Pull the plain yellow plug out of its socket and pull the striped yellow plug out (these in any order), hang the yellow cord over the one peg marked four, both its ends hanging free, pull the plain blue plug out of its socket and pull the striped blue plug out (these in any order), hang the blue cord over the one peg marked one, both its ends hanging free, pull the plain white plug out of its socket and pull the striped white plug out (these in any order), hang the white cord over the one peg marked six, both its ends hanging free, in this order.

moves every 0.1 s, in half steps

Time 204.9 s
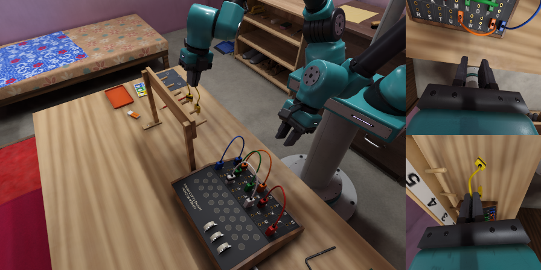C545 R482617428478597487584526548003 L549633374463591479450499587024

hold
hold
hold
hold
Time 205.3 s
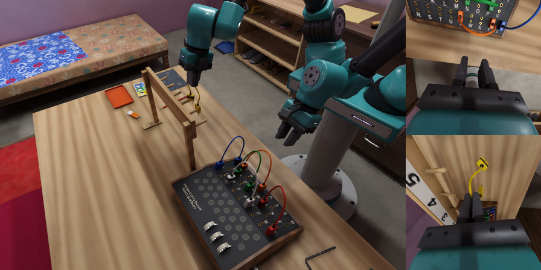C545 R482617428478597487584526548003 L549633374463591479450499587024

hold
hold
hold
hold
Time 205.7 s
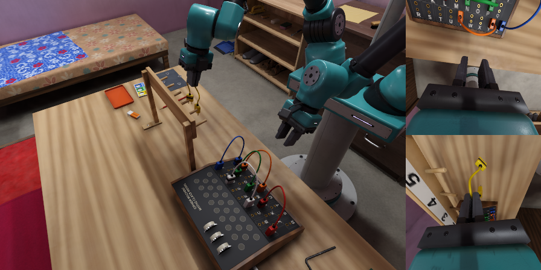C545 R482617428478597487584526548003 L549633374463591479450499587024

hold
hold
hold
hold
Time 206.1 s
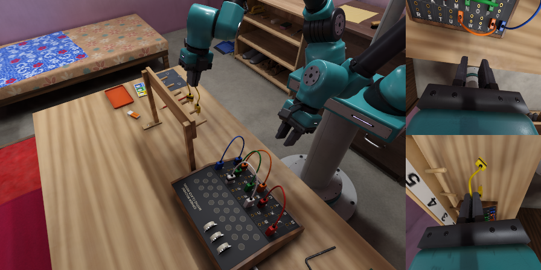C545 R482617428478597487584526548003 L549633374463591479450499587024

hold
hold
hold
hold
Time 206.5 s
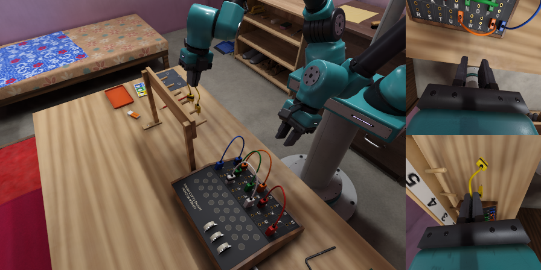C545 R482617428478597487584526548003 L549633374463591479450499587024

R499500498
R484502491505500504500
R468502483510500507500
R460504478512500508500
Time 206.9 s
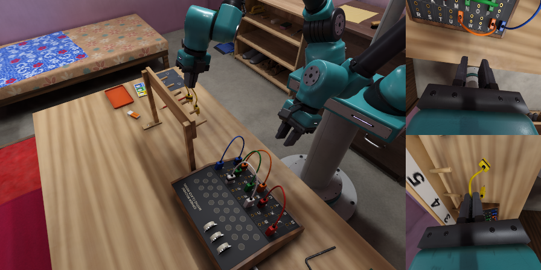C545 R479617426476597491583526549003 L549633374463591479450499587024

R458504478512500508500
R462506479509500507500
R468506483
R469506483
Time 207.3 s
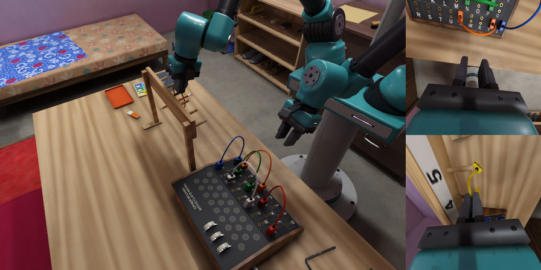C545 R470619422472596497582526551003 L549633374463591479450499587024

R473506484
R484504491
hold
R500500500
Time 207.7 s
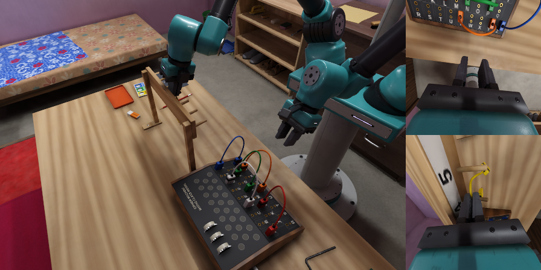C545 R467619420472596497582526551003 L549633374463591479450499587024

hold
hold
R500500500500500500512
hold
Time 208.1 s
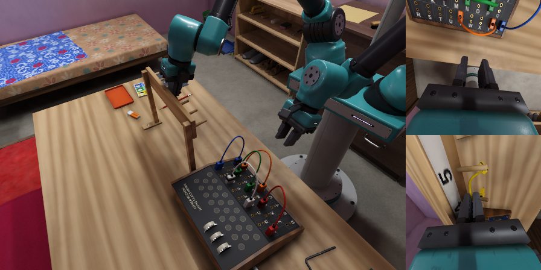C545 R466619420471596497582526551008 L549633374463591479450499587024

hold
hold
R506498502
R513476504
